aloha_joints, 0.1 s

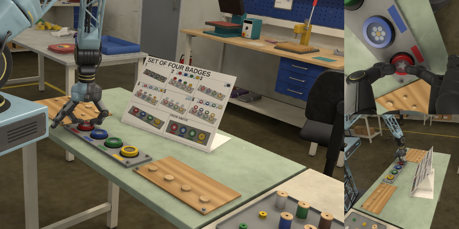R joints 2 49 23 112 -40 27 -78, 641 161 18, 0 0 -100, -61 79 -1, 20, tips 0 -25 154, 30 118 163, 0 18 155, -30 118 163. Torso joints 607. Camera -482 -788 615, 83 43 -34, 49 -87 9
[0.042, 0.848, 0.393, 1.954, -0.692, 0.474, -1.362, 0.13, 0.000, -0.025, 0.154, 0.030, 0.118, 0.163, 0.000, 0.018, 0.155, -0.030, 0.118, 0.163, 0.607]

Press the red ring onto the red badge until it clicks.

[0.046, 0.855, 0.398, 1.953, -0.689, 0.475, -1.367, 0.08, 0.000, -0.021, 0.155, 0.030, 0.110, 0.169, 0.000, 0.015, 0.155, -0.030, 0.110, 0.169, 0.606]
